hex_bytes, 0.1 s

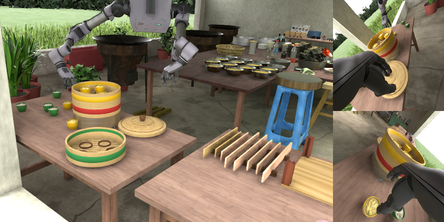R -582 567 1842, 0 100 0, 79 0 -62, 81, tips 15 -2 124, 25 94 126, 5 95 125, -11 40 66, -27 38 59. L 43 459 1692, 0 100 1, 100 0 4, 32, tips 15 -23 125, 23 -70 125, 5 -70 125, -11 -40 66, -27 -38 59. Base. Camera 711, 2 35 94, 100 -5 0

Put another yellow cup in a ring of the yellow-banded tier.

7E579C8DD80A8057F3284800800800800800800800800800800800800800800800800800800800800800AAE800800800800800800800800800800800800800800800800800800
